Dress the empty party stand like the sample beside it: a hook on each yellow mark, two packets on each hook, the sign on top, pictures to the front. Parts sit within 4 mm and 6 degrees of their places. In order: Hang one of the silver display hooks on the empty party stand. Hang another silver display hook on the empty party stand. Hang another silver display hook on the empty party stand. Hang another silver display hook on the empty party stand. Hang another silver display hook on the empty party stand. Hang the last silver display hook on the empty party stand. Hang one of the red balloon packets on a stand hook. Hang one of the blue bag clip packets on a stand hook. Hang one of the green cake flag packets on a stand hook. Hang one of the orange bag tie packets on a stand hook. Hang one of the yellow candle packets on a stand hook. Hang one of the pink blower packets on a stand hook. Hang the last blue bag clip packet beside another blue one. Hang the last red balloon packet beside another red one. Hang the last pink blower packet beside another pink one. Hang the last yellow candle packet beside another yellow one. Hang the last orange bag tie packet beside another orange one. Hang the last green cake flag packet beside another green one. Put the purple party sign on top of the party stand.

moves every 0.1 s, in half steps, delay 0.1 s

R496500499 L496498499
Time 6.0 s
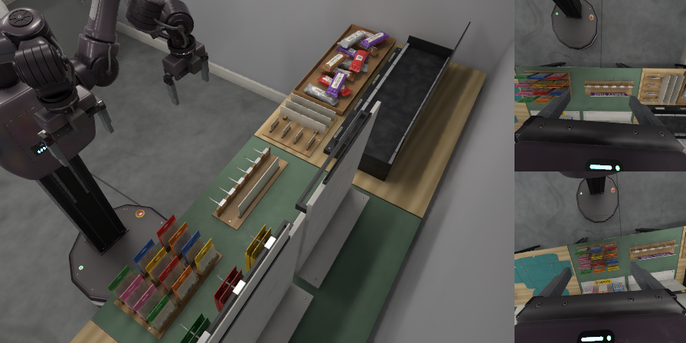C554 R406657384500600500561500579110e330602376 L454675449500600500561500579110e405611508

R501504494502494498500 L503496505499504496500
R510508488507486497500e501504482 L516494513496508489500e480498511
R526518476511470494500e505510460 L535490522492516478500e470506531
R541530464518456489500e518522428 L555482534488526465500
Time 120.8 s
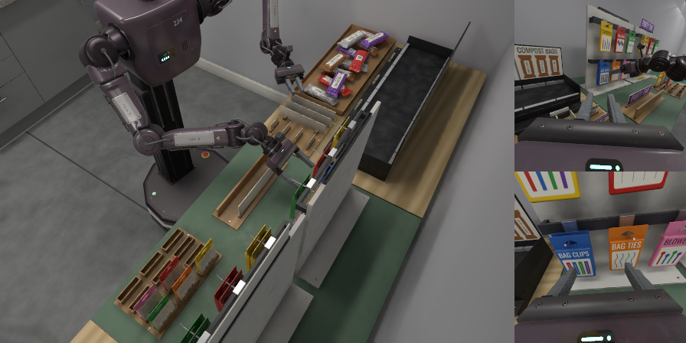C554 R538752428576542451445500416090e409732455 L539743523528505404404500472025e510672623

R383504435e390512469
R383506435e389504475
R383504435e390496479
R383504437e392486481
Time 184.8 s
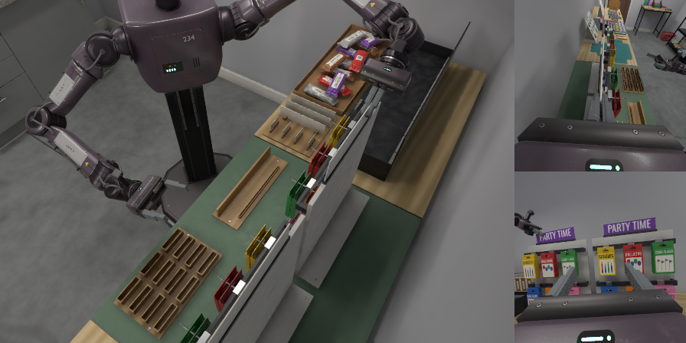C554 R448706376587471459458500409090e331713457 L567665415454555430417500555002e548631532

L496488501
L494488499
L494488499
L494488499
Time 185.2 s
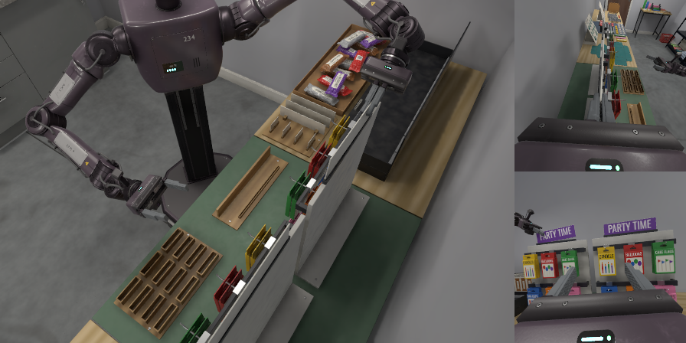C554 R448706377587471460458500409090e331713457 L567663415453553429417500555002e548631533

L496486501
L497484506
L499486518500500500500
L500490533502500498500
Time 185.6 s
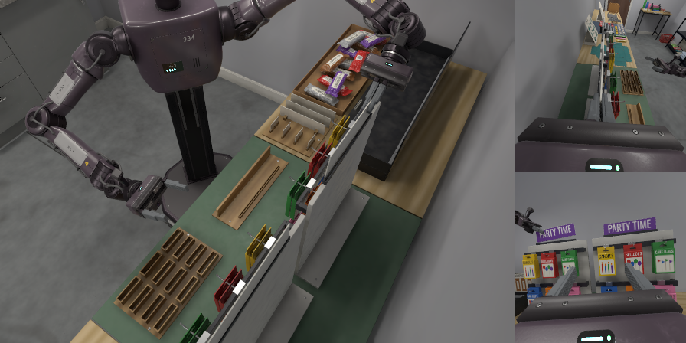C554 R448706376587471459458500409090e331713457 L567660415453554430417500555002e548631533

L502490549
L504488558502500498500
L506490562504500499500
L504490558505500497500
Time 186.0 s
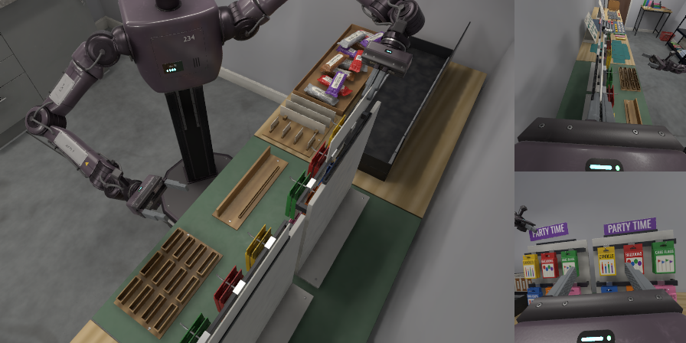C554 R448706377587471460458500409090e331713457 L568659424454555430416500555002e546629540

L503492543
L499494528
L498496514
L497498506
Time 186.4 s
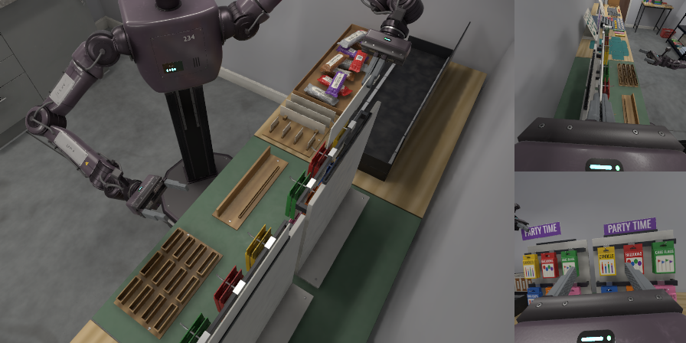C554 R448706377587471460458500409090e331713457 L569657434455557431416500555002e544627547

hold
hold
L495498503500500500500
hold
hold
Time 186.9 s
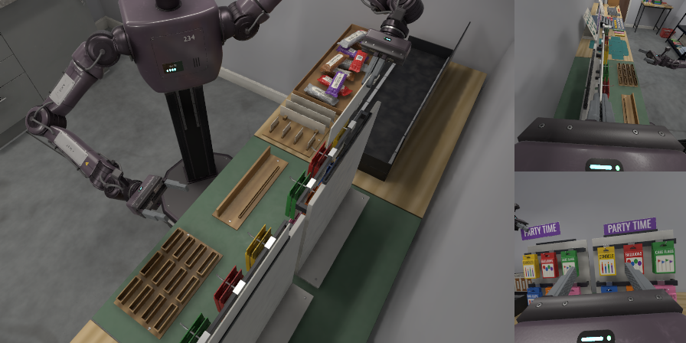C554 R448706376587471460458500409090e331713457 L569657434455557431416500555002e544627548

L497496504
hold
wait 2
L495498483
L492498462
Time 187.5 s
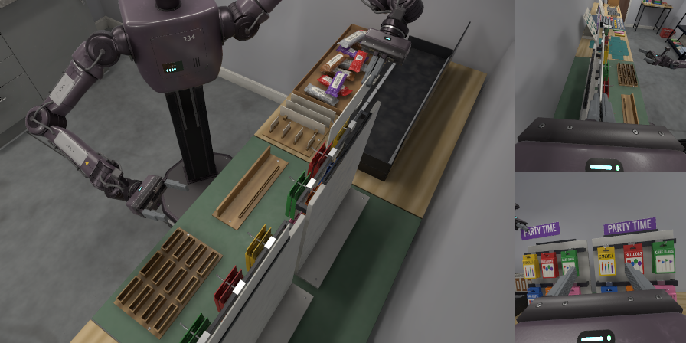C554 R448706377587471460458500409090e331713457 L569657434455557432416500555002e544627548

L491500448498500502500
L490502439
L491504444
L492506454498500502500
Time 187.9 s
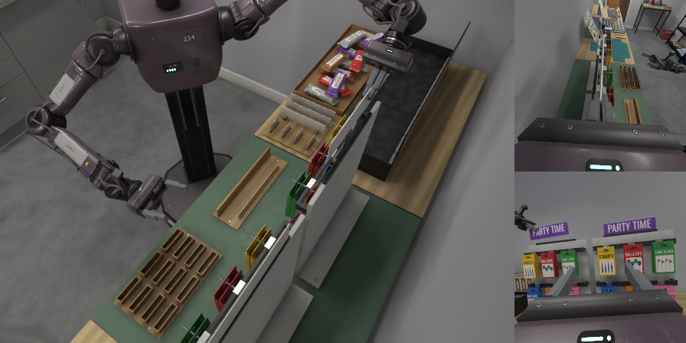C554 R448706376587471459458500409090e331713457 L568658421454557431417499555002e546628539

L493508470
L496510487
L498510500498498500500
L497510504
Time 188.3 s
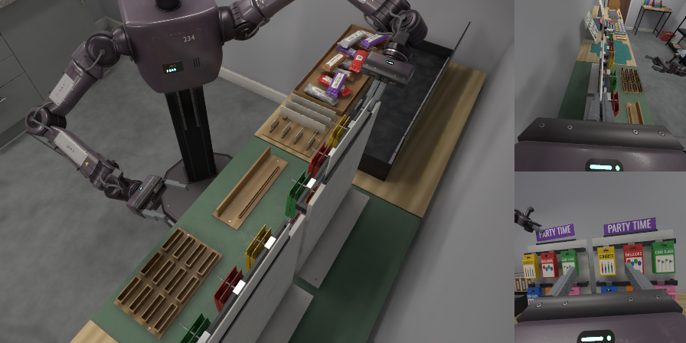C554 R448706376587471459458500409090e331713457 L567660415454556431417499555002e547630532

L497510506
L499510506
L501508506
L499510508
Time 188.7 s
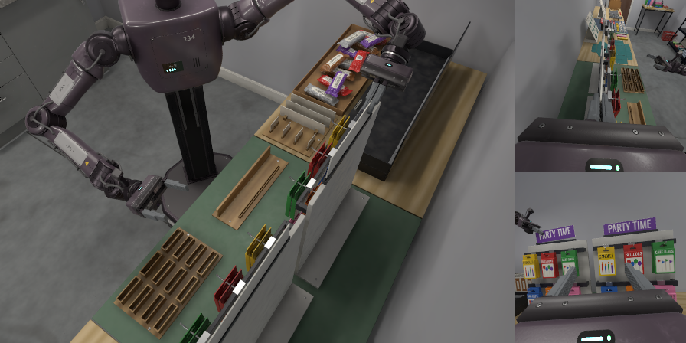C554 R448706376587471459458500409090e331713457 L568663416455555430416500555002e547630533

L497506506
L495504503
L496504501504500499500
L494504501507500497500
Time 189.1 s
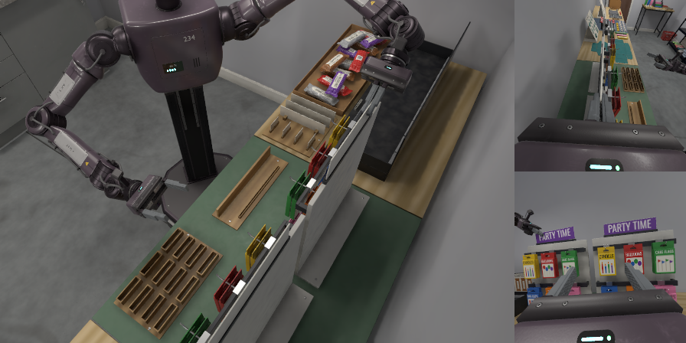C554 R448706376587471460458500409090e331713457 L568665416454556431416500555002e548630533

L494504499505500497500
L494504501502500498500
L496502501
hold
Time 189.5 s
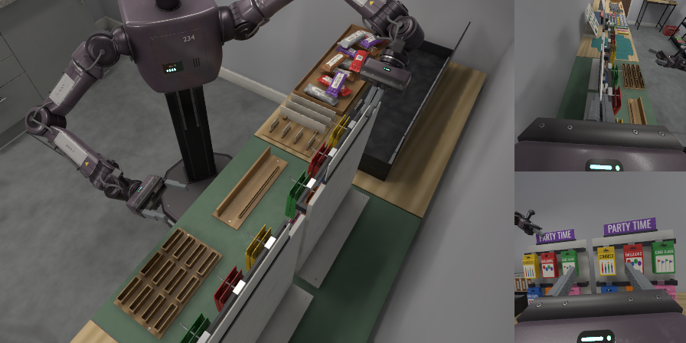C554 R448706376587471460458500409090e331713457 L568665416456559432416500555002e547629532

L496500501500500500500
hold
L495500503502500500524
hold
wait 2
